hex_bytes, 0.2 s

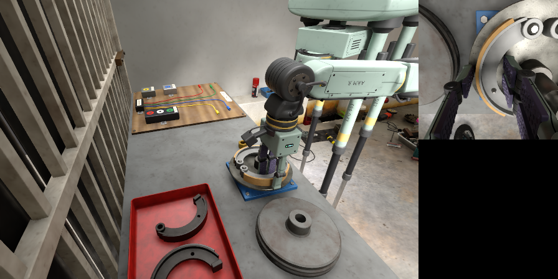R 145 382 404, 0 100 0, -26 0 97, 39. Base. Camera 427, -2 55 83, 100 3 0

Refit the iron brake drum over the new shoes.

800800800800800800A6F800800800
